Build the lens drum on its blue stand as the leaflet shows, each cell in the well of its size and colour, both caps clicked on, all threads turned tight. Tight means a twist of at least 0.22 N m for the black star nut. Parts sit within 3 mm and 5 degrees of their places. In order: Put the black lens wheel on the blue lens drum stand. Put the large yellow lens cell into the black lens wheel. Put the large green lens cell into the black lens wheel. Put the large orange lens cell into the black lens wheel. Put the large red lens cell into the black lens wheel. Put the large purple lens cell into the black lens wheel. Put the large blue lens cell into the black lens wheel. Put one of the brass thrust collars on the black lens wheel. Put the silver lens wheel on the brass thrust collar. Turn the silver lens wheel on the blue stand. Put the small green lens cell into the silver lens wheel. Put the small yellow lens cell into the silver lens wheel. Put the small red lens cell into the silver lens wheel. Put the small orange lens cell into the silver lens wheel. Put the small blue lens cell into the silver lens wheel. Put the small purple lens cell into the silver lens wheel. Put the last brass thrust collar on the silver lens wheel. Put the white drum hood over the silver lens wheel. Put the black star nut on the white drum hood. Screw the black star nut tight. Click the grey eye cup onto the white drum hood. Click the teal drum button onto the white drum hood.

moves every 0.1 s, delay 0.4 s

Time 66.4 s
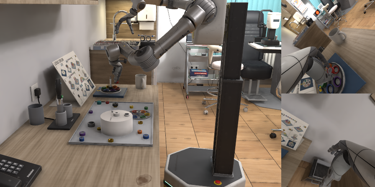C517 R469552791500600500404500526104t509490633i525612635m507613635r489613631e563497839 L461623707485599502476499403010t516468634i516431635m507452568r489453560e509569610

Lt500484495
Lt500484495
L501503499499500501500t500484495
L501507499497500501500t500484495
L502509500t500484495
L501508500t500484495
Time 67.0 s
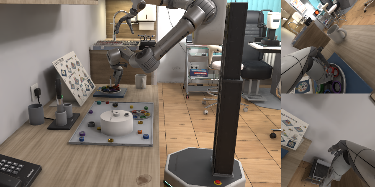C517 R470552791500600500404500526104t509490633i525612635m507613635r489613631e563497839 L461629711484599503475499403010t516468634i516431635m507452568r489453560e510571614

L501506499t500484495
L500504498500500501500t500484495
Lt500484495
L500501499t499484495
L501500499t499484496
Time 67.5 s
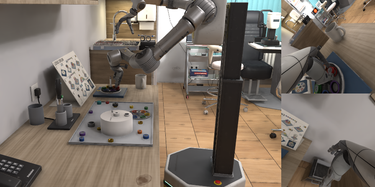C517 R470552791500600500404500526104t509490633i525612635m507613635r489613631e563497839 L461632711484599500475496403010t516468634i516431635m507452568r489453560e510572615

L502500499t499488497i502512497
Lt500496499i501504499
L500499499t500500499i500499500
hold
L500497499t500501500i500499500
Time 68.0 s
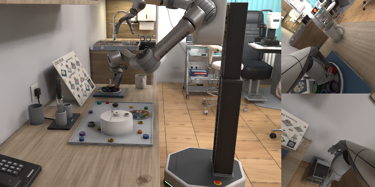C517 R470552791500600500404500526104t509490633i525612635m507613635r489613631e563497839 L461633711483599500475496403010t515468634i516431635m507452568r489453560e510572616

L501498499
Lt500503500i500498499
Li500497500m500501503r500501503
Lt500503500i500497500m500501506r500502506
Lm500500506r500503507
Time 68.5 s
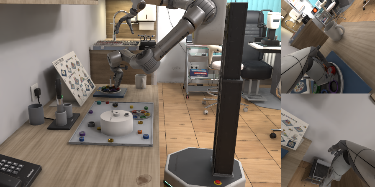C517 R470552791500600500404500526104t509490633i525612635m507613635r489613631e563497839 L461633711483599500475496403013t515470634i516429636m507452568r489453560e510572615

Li500499500m499500507r500502507
L501499498m499500502
Lm500500502r500500503
Lm500500502
Lm500501503
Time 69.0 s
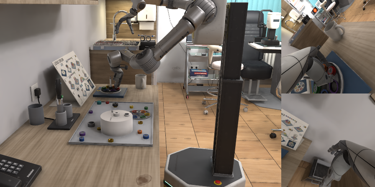C517 R470552791500600500404500526104t509490633i525612635m507613635r489613631e563497839 L461633711483599500475496403018t515473634i516426635m507453573r489456566e510572615

Lm500500502
Lm500500502
L501493498
L501481497
L499471492t500502500i500499500
L498467484500499499500
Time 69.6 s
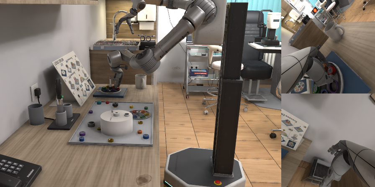C517 R470552791500600500404500526104t509490633i525612635m507613635r489613631e563497839 L461633711483599500475496403018t515474634i516425635m507454579r489456571e511572615

L495471471500495499500
L493478458500490498500
L491487449500486497500
L490495445500483497500
L489500444500481497500
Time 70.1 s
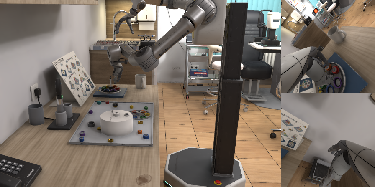C517 R470552791500600500404500526104t509490633i525612635m507613635r489613631e563497839 L461622706483599500477496403020t514475634i517424635m507454580r489456571e509569611

L489503444500479497500
L489504445501477497500
L489505444501475497500
L489505445501474496500
L490504445501473496500
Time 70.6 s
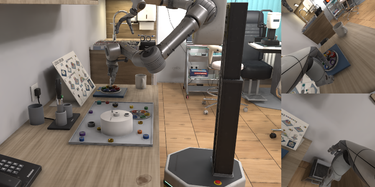C517 R470552791500600500404500526104t509490633i525612635m507613635r489613631e563497839 L457618682487599497501497400020t514475634i517424635m507453580r489456571e516566591

L490504445502472497500e527505481
L490504446502472498500e527507484
L490505447502473498500
L490504448502473498500
L490504448502472498500
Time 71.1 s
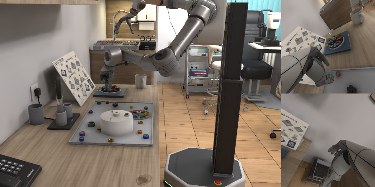C517 R470552791500600500404500526104t509490633i525612635m507613635r489613631e563497839 L452620651497600496548498412020t514475634i517424635m507453580r489456571e530566575

L490504448503472498500
L490504447503472499500
L490504446503472499500
L490505446503473500500
L490505445503473500500
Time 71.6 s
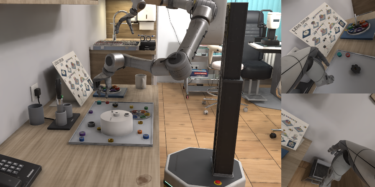C517 R470552791500600500404500526104t509490633i525612635m507613635r489613631e563497839 L448623623503600501584498446020t514475634i517424635m507453580r489456571e544569568

L490505445503474500500
L490504445503475501500
L490504444502476501500
L490505444502477501500
L490505445502479501500
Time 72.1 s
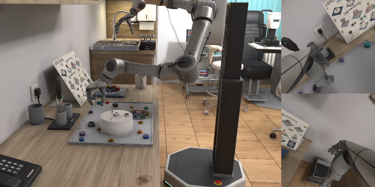C517 R470552790500600500404500526104t509490633i525612635m507613635r489613631e563497839 L444625595502600509600499492020t514476634i517424635m507453580r489456571e553572566

L490505446501482501500
L491507448500485501500
L491509452500490501500
L493510462500494501500
L495511473
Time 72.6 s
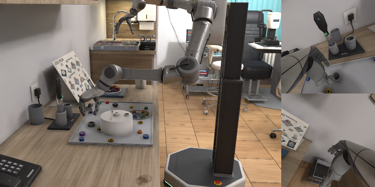C517 R469552790500600500404500526104t509490633i525612635m507613635r489613631e563497839 L439628566496599514595499532020t514476634i517424635m507453580r489456571e554573567

L498509486
L500504494
hold
hold
L501499502
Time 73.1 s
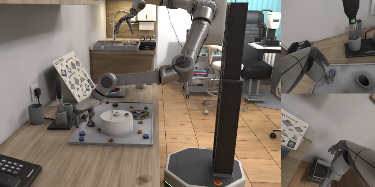C517 R469552790500600500404500526104t509490633i525612635m507613635r489613631e563497839 L436633546494599515590499544020t514476634i517424635m507453580r489456571e549571568

hold
hold
L500499502
L500499503
hold
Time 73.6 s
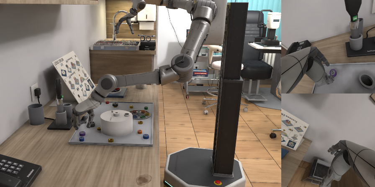C517 R470552790500600500404500526104t509490633i525612635m507613635r489613631e563497839 L436634545493599514590500544020t514476634i517424635m507453580r489456571e548571568

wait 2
L501505500
L501511500
L501513500
L500510500t500499500i500501500
L501508500t501496500i500504500
